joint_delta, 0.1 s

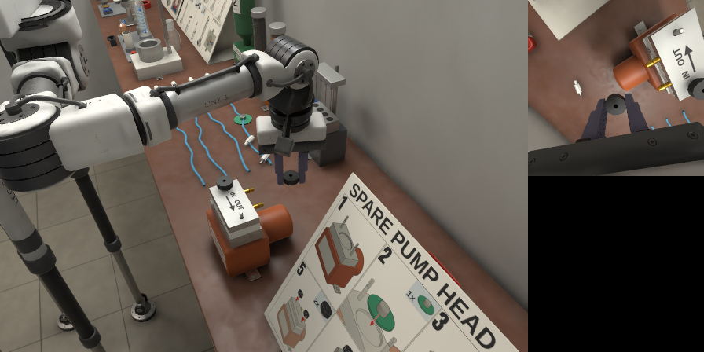R joints 80 99 -87 110 100 -90 -60, 664 -192 149, -1 1 -100, -100 0 1, 28. Torso joints 629. Base. Camera 601 -773 662, 2 75 -66, 100 -7 -5

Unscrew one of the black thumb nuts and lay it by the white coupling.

R449474457476463533737492 T502 B500500500
